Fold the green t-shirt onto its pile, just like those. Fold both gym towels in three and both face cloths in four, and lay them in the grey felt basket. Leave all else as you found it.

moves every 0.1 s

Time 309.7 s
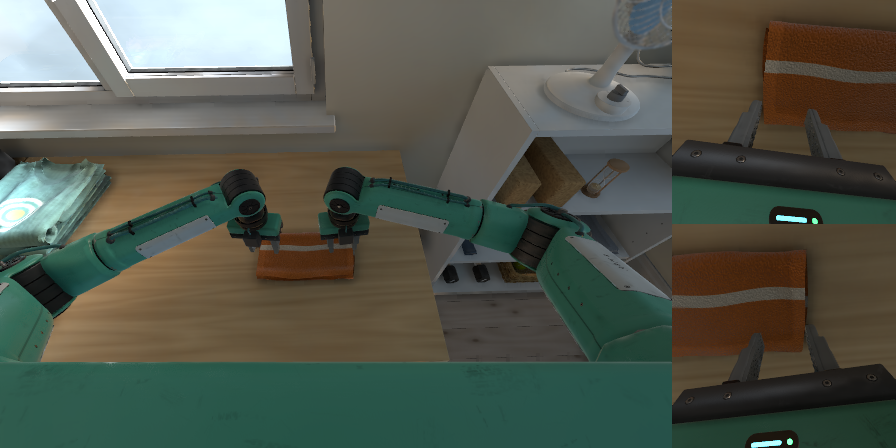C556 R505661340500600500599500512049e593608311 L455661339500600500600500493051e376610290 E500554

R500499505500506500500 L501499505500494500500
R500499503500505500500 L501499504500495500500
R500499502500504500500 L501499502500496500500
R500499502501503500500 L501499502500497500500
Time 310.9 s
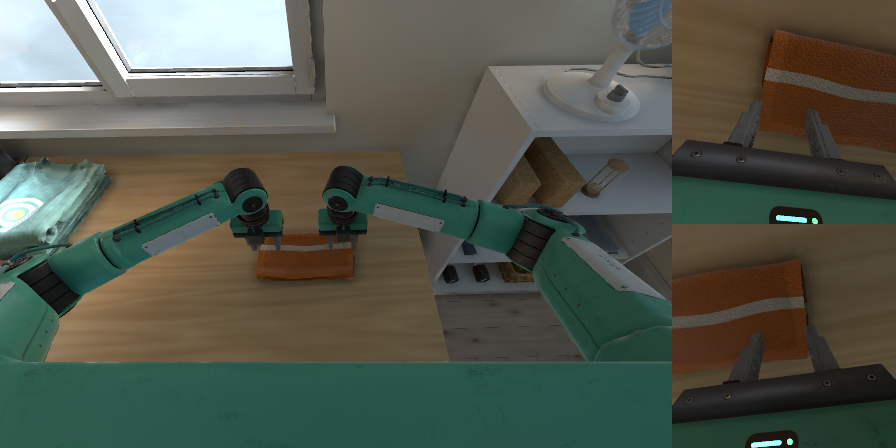C556 R505665343500600500600500502049e592609311 L456665342500600500600500503051e378611291 E500554

R499524500 L503524502
R499522500500500501500 L502522502
R500512500 L501512501
R501503499 L501503499
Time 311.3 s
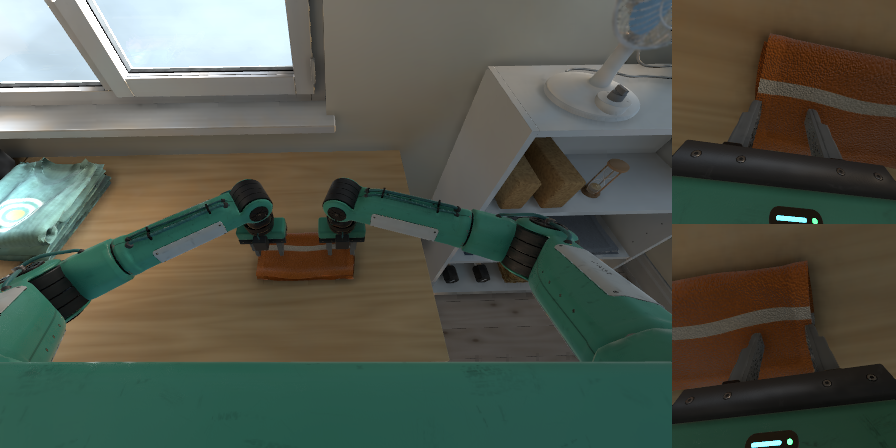C556 R504672343500600500600500502049e591612309 L456672342500600500600500503051e380614290 E500554

hold
hold
R500500500
R500504500 L501504499501501500500
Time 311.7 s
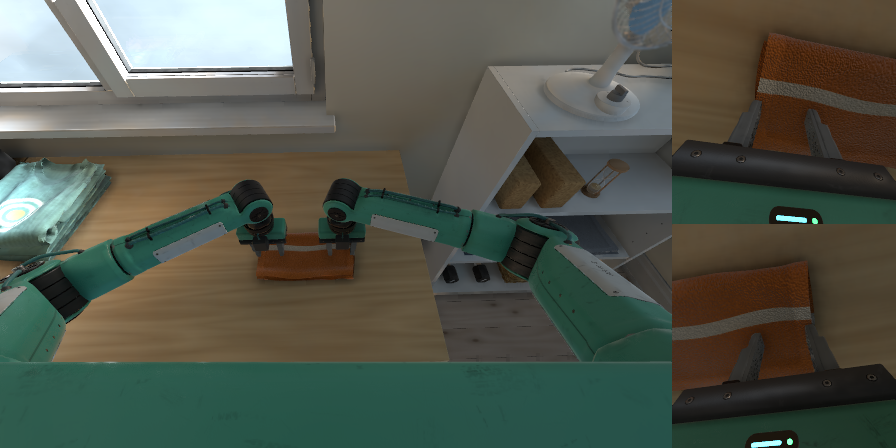C556 R504672343500600500600500502049e591612309 L456672342500600500600500502051e380614290 E500554

R501509500 L501509499
R501510499 L501510499
R500509499500500500500 L501508500
R500508499 L500507499500500500497
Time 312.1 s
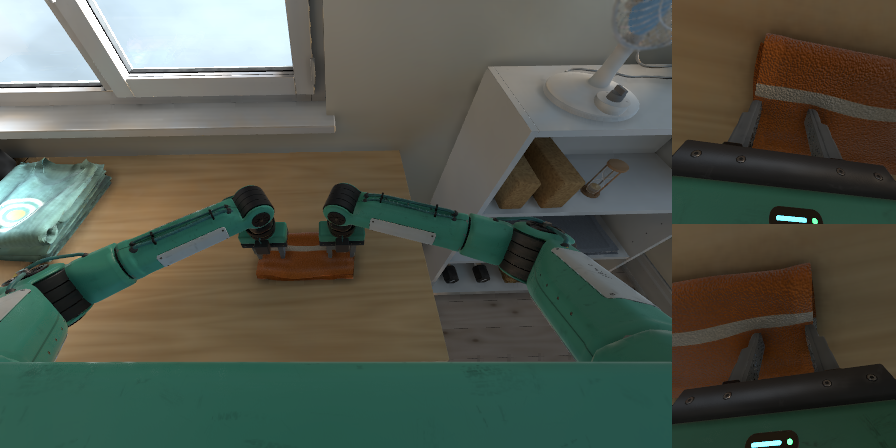C556 R504676343500600500600500502048e590614308 L456676342500600501600500502051e380616289 E500554

L500506499
R501504499
L500503499
R501503499
hold
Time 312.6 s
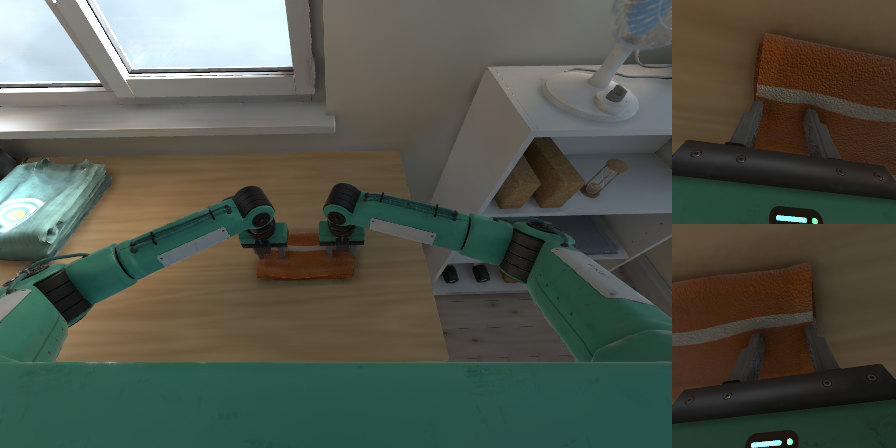C556 R504676344500600500600500502048e590614309 L456677343500600501600500501048e380616290 E500554

hold
R500503499500500499492 L500503499500500500492
R499503499 L501502499
R498503499499500500490 L502503499500500501492
R498502499 L503503499
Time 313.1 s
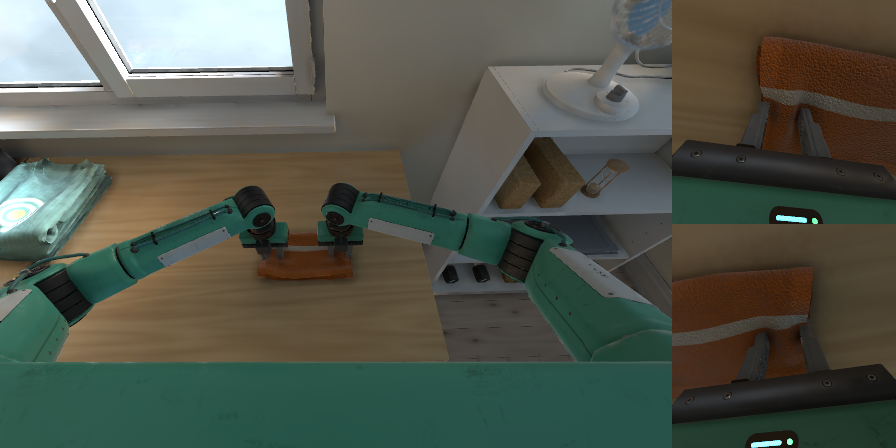C556 R504676344500600500600500502036e589614309 L457677343500600501600500501034e381616290 E500554

R498503499500500500490 L503502499499500500492
R497503499500500500490 L504502499
R498503499500500499493 L503503499500500500493
R497503499 L504503499
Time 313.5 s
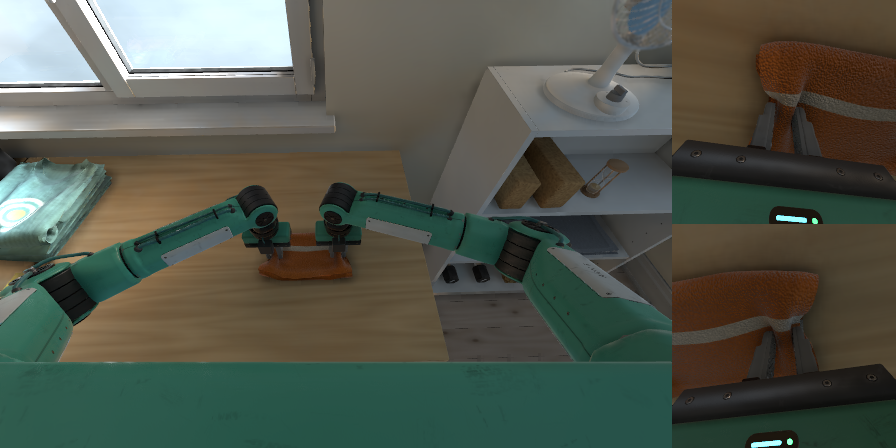C556 R502676344500600500600500502020e588614309 L458677343501600500600499501021e382617290 E500554

R497502499500500500490 L503503499500499501490
R497503499500500500500 L504503499500500501490
R498503499500500500493 L504502499500500500492
R496503499500500500493 L505503499500500500492
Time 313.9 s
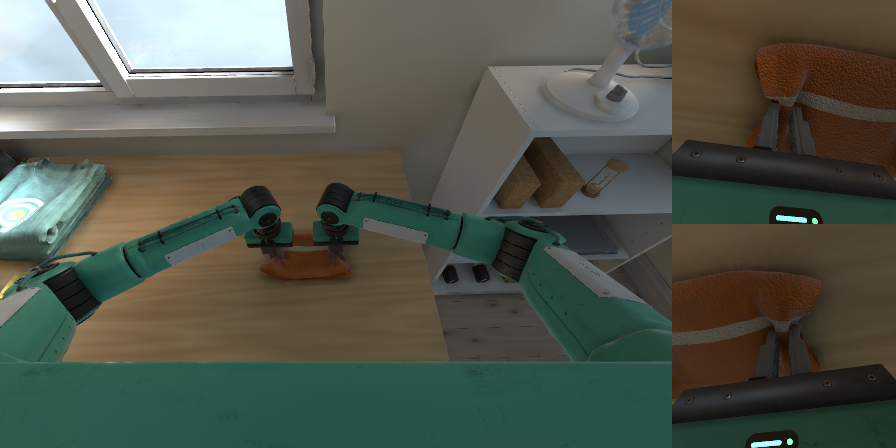C556 R501676344500600500600500502012e587614309 L460677343500600501600500502013e383617291 E500554

R495503499500500500494 L505503499500500500493
R496502499500500500494 L504503499499500500493
R498502499500500500494 L502503499499500500494
hold
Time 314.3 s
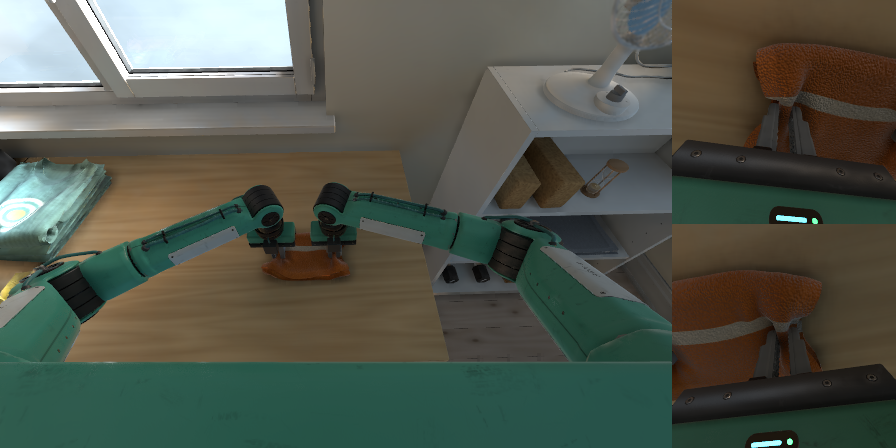C556 R500676344501600500600499502012e585614310 L461677343500600500600500502013e384617292 E500554

hold
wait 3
R500497499 L501497499
R500490499500500501500 L501490499
R500478500 L501478500
